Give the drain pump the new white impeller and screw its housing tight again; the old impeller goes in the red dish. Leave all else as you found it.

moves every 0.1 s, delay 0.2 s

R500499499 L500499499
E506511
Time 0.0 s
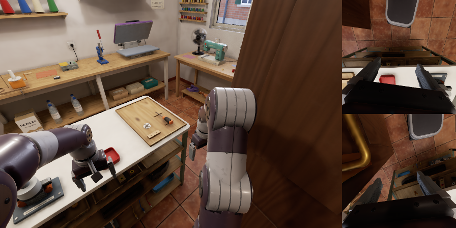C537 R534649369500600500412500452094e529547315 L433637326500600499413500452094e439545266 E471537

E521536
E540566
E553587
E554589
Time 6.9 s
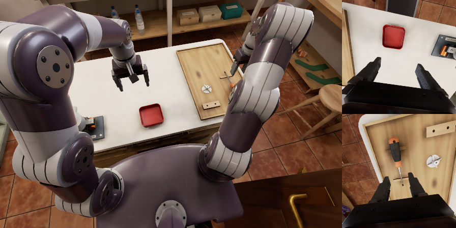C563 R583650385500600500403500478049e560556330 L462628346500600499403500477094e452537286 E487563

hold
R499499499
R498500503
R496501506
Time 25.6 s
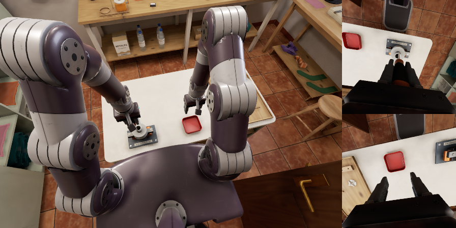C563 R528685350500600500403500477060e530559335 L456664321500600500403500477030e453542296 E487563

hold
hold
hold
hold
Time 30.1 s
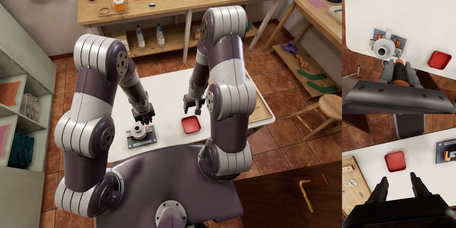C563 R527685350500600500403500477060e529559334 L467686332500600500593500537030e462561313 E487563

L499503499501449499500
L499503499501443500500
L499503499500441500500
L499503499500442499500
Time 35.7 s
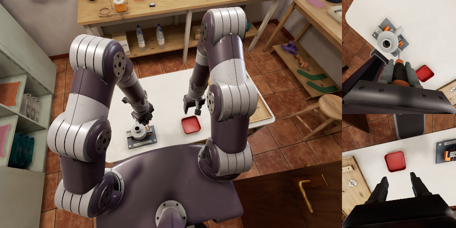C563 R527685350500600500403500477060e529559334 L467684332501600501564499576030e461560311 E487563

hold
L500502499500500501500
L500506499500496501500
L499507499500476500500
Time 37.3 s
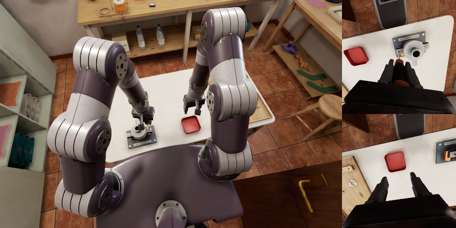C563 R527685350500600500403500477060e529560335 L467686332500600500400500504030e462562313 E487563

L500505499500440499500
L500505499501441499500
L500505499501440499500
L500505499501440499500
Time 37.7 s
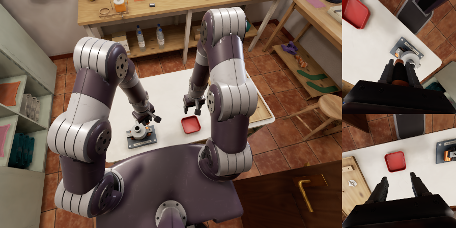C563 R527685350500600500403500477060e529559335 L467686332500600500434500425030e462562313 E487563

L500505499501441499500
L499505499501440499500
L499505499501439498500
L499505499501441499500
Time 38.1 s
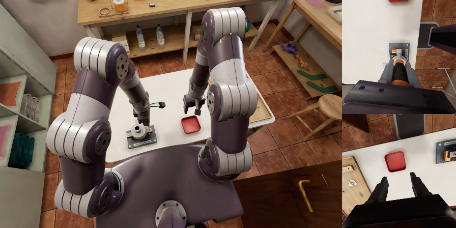C563 R527685350500600500403500477060e528559335 L467686332499600501517501401030e462562312 E487563

L499504499500444499500
L499499499500465499500
L499494499500491500500
L500492498500522501500
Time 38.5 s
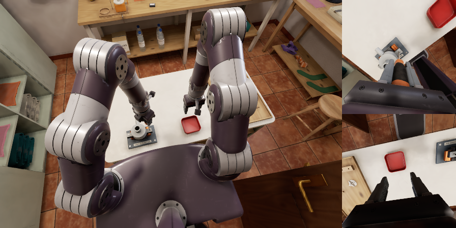C563 R527685350500600500403500477060e529559335 L467686333500600501583501445030e462562312 E487563

Re500500499 L501495497500546501500e501496502
L500498498500557500500
L500500499500559500500
L499500499500559500500
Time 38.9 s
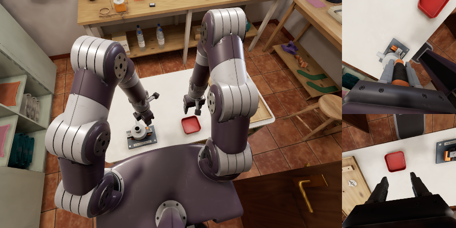C563 R527685350500600500403500477060e529560334 L467684332499600500554501416030e462560311 E487563

L499499499500559500500
L499499498500560500500
L500499498500559501500
L500499498500559501500
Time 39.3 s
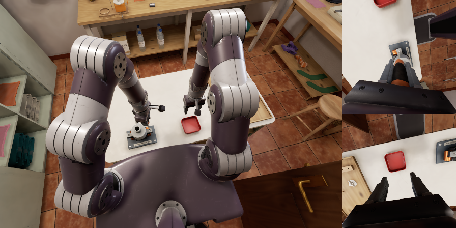C563 R527686350500600500403500477060e529560334 L467685332500600500469501405030e462560311 E487563

L500499499500559500500
L499499499500560500500
L499499498500559501500
L499499498500559501500
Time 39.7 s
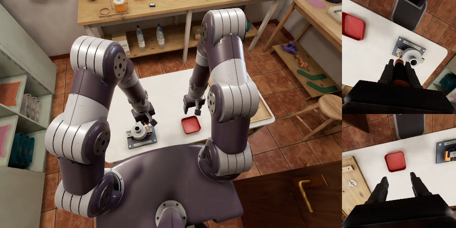C563 R527686350500600500403500477060e529560334 L467685332501600500407501464030e461561311 E487563

L499499499500559500500
L499499499500560500500
L499499499500559501500
L499500499501559501500
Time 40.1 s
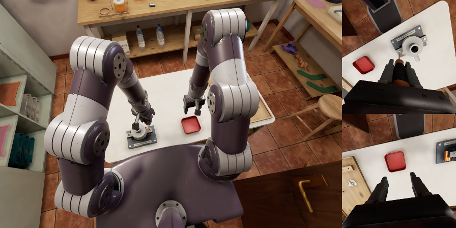C563 R527686350500600500403500477060e529560334 L467685332500600500413501550030e461561311 E487563

L500500499500560501500
L500499499500560501500
L500499499500559500500
L499499499500559500500
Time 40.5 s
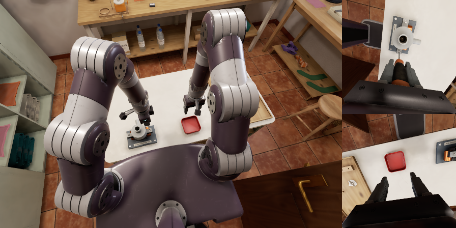C563 R527686350500600500403500477060e529560334 L467685332499600500484500599030e462561311 E487563

L499499499500554500500
L499499499501535500500
L500499499501513500500
hold
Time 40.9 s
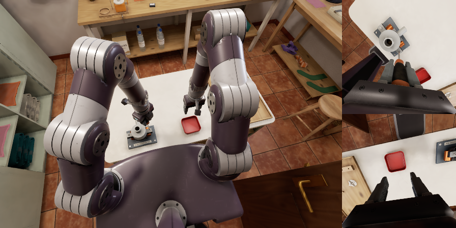C563 R527686350500600500403500477060e529560334 L467685332500600500563500578030e461561311 E487563

hold
L499502499
L499506499500496500500
L500507499500475500500
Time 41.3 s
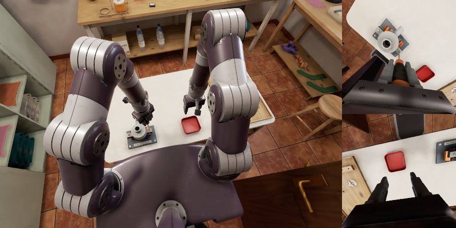C563 R527686350500600500403500477060e529560334 L467685332499600501565500576030e462561310 E487563

L500505498500453500500
L500505498500443499500
L499505498500441499500
L499505499500440499500
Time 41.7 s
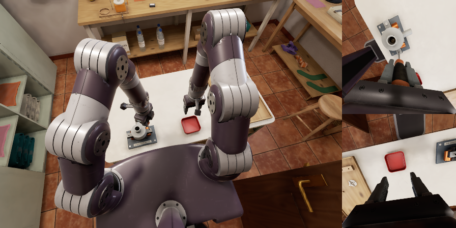C563 R527686350500600500403500477060e528560334 L467687332499600500524500597030e462562312 E487563

L500505498500440499500
Re500500499 L500505498500441499500e501503506
L500505498500440499500
L499505498500440499500
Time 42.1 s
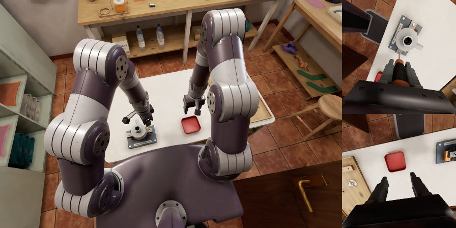C563 R527686350500600500403500477060e529560334 L467687332500600500431500573030e462563312 E487563

L500505498500441499500
L500505498500440499500
L500505499500440499500
L500505499500440499500
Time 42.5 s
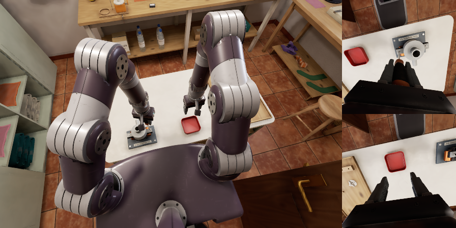C563 R527686350500600500403500477060e529561334 L467687332500600500400500504030e462563313 E487563

L500505498500441499500
L500505498501440499500
L500505499501440499500
L500505499500440498500
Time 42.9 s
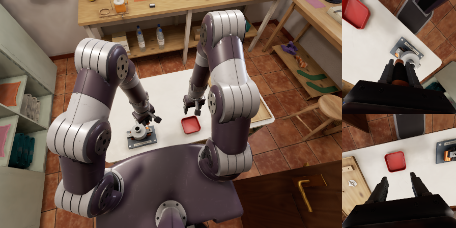C563 R527686350500600500403500477060e529561334 L467687332500600500434500425030e462563313 E487563

L499505499501440498500
L499505499501440499500
L500505499500440499500
L500505499500440499500
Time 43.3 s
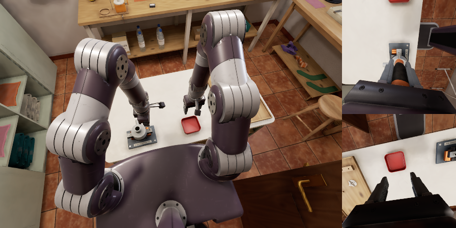C563 R527686350500600500403500477060e529561334 L467687332500600501516501401030e462563312 E487563

L499504499501445499500
L499499498501464499500
L499493498500491500500
L500493499500522501500
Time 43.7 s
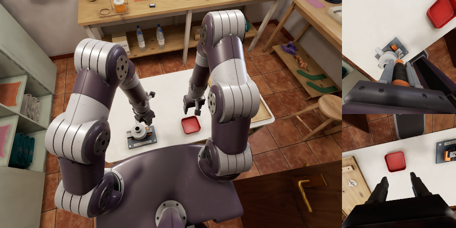C563 R527686350500600500403500477060e529561334 L467687332500600501585501448030e462562312 E487563

L500496498500547501500
L500498498500558500500
L500499498500558500500
L500499499500558500500
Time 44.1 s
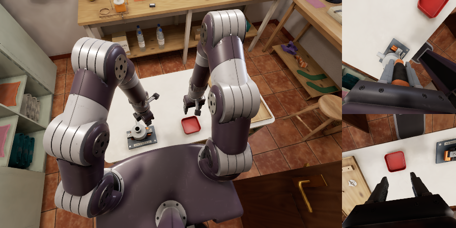C563 R527686350500600500403500477060e529560334 L467685332500600501553501415030e462561310 E487563

L500499499500559501500
L499499498500559501500
L499499498500559500500
L499499498500560500500
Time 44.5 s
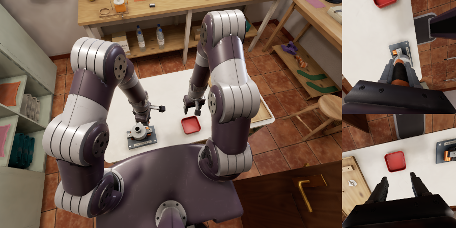C563 R527686350500600500403500477060e529560334 L467685332500600501470501405030e462561310 E487563

L500499499500560501500
L500499499500560501500
L499500499500560501500
L499500499500559500500
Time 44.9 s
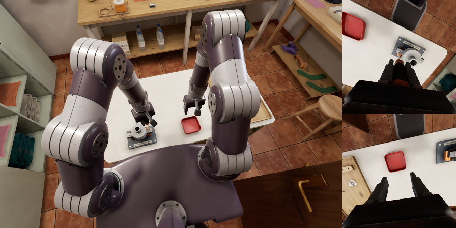C563 R527686350500600500403500477060e529560334 L467685332500600500407500464030e461561310 E487563

L499499499500560500500
L499499498500559501500
L499499498500560501500
L499499499500559501500
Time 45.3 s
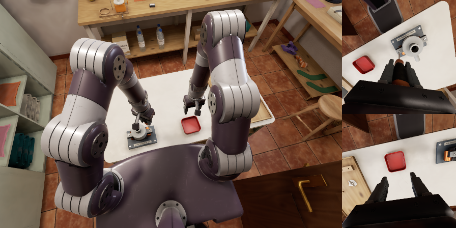C563 R527686350500600500403500477060e529560334 L467685332500600500413501550030e461561310 E487563

L499499500500558501500
L500499500500560500500
L500499499500560500500
L499499499501559500500
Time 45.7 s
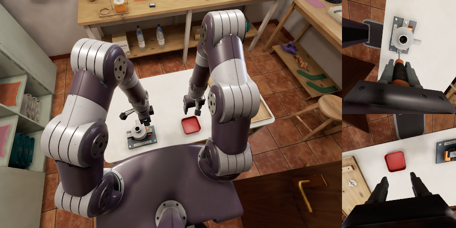C563 R527686350500600500403500477060e529560334 L467685332499600499484501599030e461561310 E487563

L500499499501556500500
L500499499500535500500
L500499499500512500500
hold
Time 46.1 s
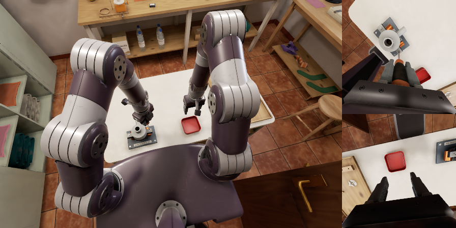C563 R527686350500600500403500477060e529560334 L467685332499600500561500579030e461561310 E487563

hold
L499503498500500500500
L499506498501496500500
L499507499501476500500
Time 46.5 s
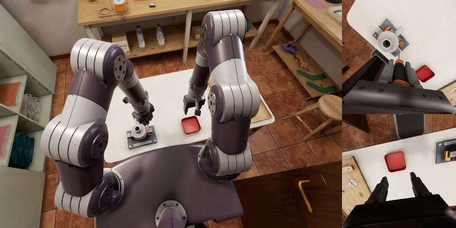C563 R527686350500600500403500477060e529560334 L467685332499600500565500576030e461561310 E487563

L499506499500454500500
L499505498500443500500
L499505498500440499500
L499505498500440499500
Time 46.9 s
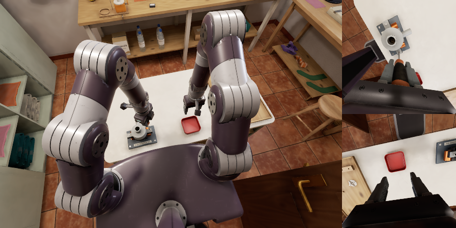C563 R527686350500600500403500477060e529561334 L467687332499600500524500597030e462563311 E487563

L499505498499439499500
L499505498500439499500
L499505498500441500500
L500505498500441500500
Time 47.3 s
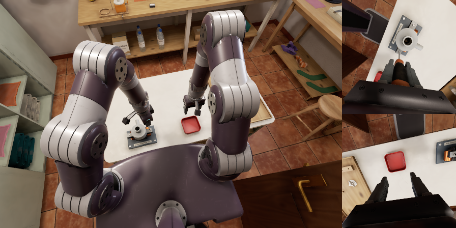C563 R527686350500600500403500477060e529561334 L467687332500600500439500580030e461563311 E487563

L500505498500440499500
L499505498500439499500
L499505499500440499500
L499505499500440499500
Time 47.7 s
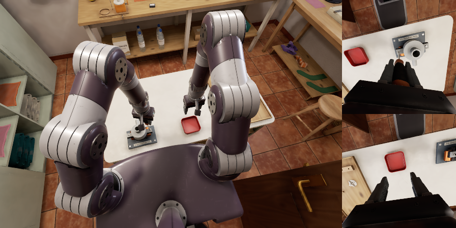C563 R527686350500600500403500477060e528561334 L467687332500600500400500504030e461563311 E487563

L500505498500440499500
L500505498500439499500
L500505499500439499500
L499505499500440499500
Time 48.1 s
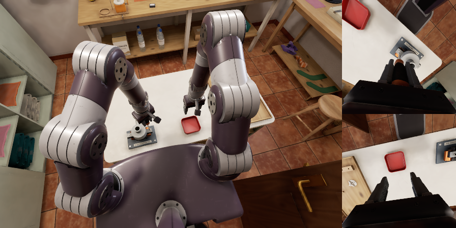C563 R527686350500600500403500477060e529561334 L467687332500600500434500425030e461563311 E487563

L499505499500440499500
L499505499500440499500
L500505499500441499500
L500505498501440500500
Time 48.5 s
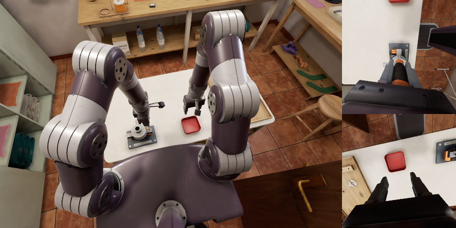C563 R527686350500600500403500477060e529561334 L467687332500600500517500401030e461563311 E487563

L499504498501444500500
L499499498500464499500
L499494499500490499500
L500493499500520500500
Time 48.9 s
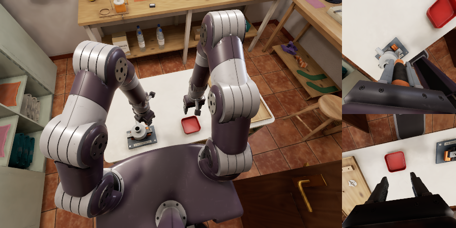C563 R527686350500600500403500477060e529561334 L467687332500600501583501445030e461563311 E487563

L500496498500544501500
L500498497500554501500
L500499498500554500500
L500499499500555500500
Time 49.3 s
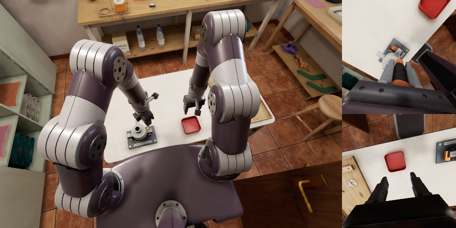C563 R527686350500600500403500477060e529560334 L467685332500600501556501417030e461561309 E487563

L500499499500555500500
L499499499500556501500
L499499498500555501500
L500499498500555500500
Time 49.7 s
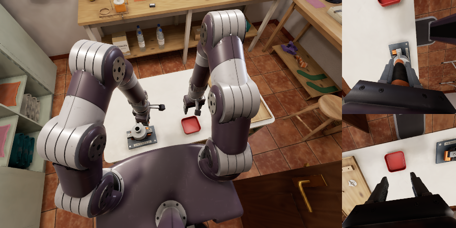C563 R527686350500600500403500477060e529560334 L467685332501600500478501402030e461561309 E487563

L500499498500556500500
L499500499500556501500
L499500499500556501500
L499499499500556501500
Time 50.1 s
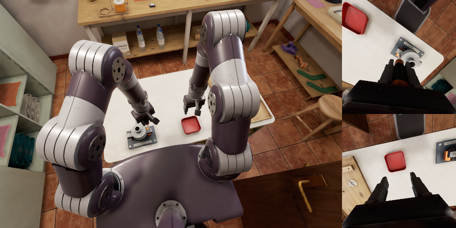C563 R527686350500600500403500477060e529560334 L467685331501600500413500450030e461561309 E487563

L499499499500555500500
L499499498500555500500
L499499498500551501500
L499499499500532501500
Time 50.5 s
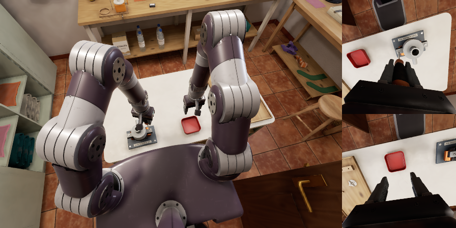C563 R527686350500600500403500477060e529560334 L467685332500600499405500531030e461562309 E487563

hold
hold
L500499499
hold
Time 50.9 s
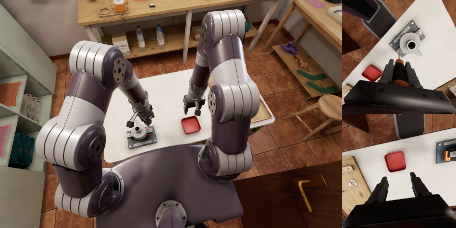C563 R527686350500600500403500477060e529560334 L467685332499600499424500565030e461562309 E487563

L501499499
L501500500501501499500
L501502500
L500504499500497500500
Re500500499 L500505499500480500500e502504507
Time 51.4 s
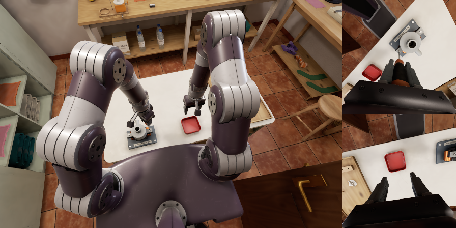C563 R527686350500600500403500477060e529560334 L467685332500600500424500565030e461562309 E487563

L500505499500462500500
L500504498500453499500
L500504498500452499500
L500504498500452499500
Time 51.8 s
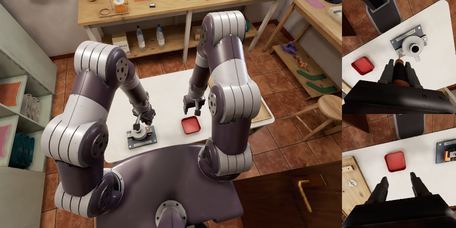C563 R527687350500600500403500477060e529561334 L467687332499600500405499532030e462563311 E487563

L500504499500452499500
L500504498501452499500
L500504498501451499500
L500504498501452499500
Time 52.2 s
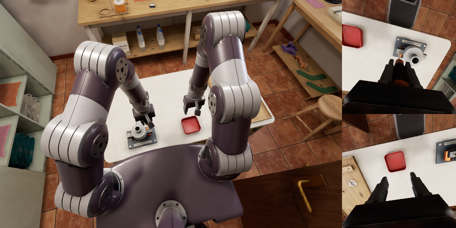C563 R527687350500600500403500477060e529561334 L467687332500600500411500454030e462563311 E487563

L500503499500455499500
L500496499500472499500
L500488498500491499500
L500479497501508499500
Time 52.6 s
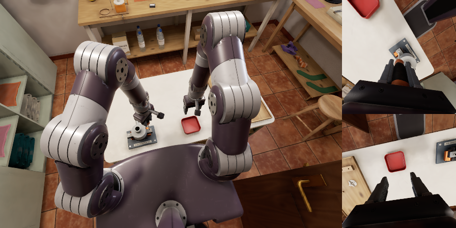C563 R527687350500600500403500477060e529561334 L467687332500600500451500413030e462563311 E487563

L500475495500522500500
L496468493500538501500
L489463491500551501500
L475470489500557501500
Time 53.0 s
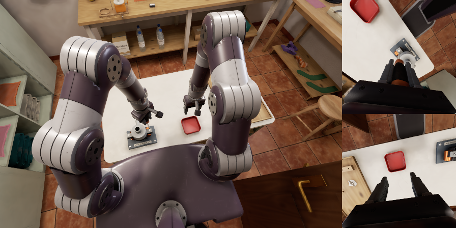C563 R527686350500600500403500477060e529561333 L467678331501600501435501424030e461557306 E487563

L461482488499559501500
L452493487499559501500
L449501487500559502500
L455511489500560502500
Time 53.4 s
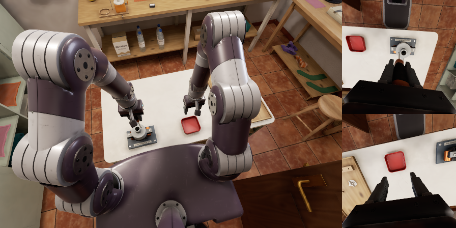C563 R527686350500600500403500477060e529561334 L455667327501600500400501499030e453547297 E487563

L466521493500558502500
L479532498500552502500
L490537501500543502500
L496530502501528501500
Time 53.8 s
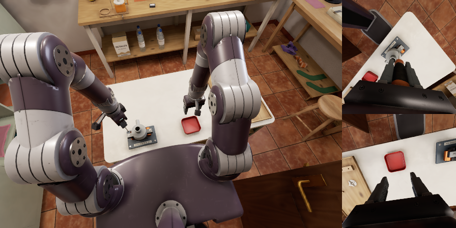C563 R527686350500600500403500477060e529561334 L439674324501600500435501576030e442550299 E487563

L499518500501514500500
L500507499
hold
hold
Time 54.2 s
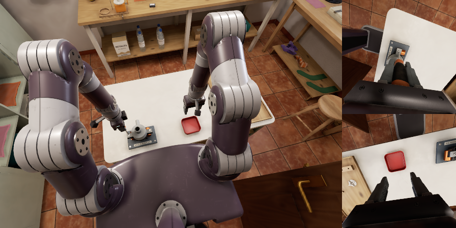C563 R527687350500600500403500477060e529561333 L437685324500600500465500594030e439559307 E487563

hold
hold
hold
hold
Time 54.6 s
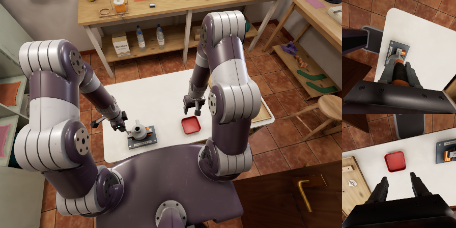C563 R527686350500600500403500477060e529561334 L437685324500600500465500594030e439560308 E487563

L500499500
hold
hold
hold
L500503498
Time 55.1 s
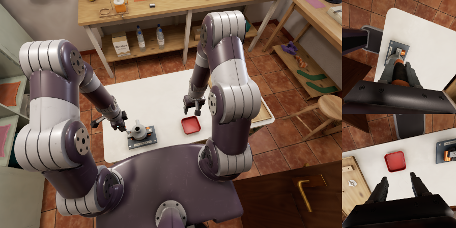C563 R527686350500600500403500477060e529561333 L437685325500600500465500594030e439560308 E487563

L499507498
L499508498
L500507499500497500500
L500505499500477500500
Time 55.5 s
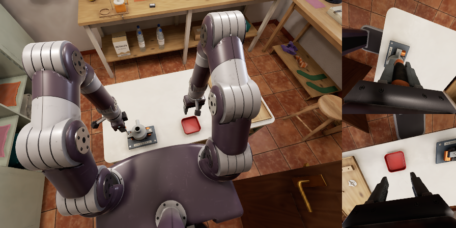C563 R527686350500600500403500477060e529561333 L437687324500600500465500594030e439561309 E487563

L500505498501456499500
L500505498501446499500
L500505499500443499500
L500505500500443499500
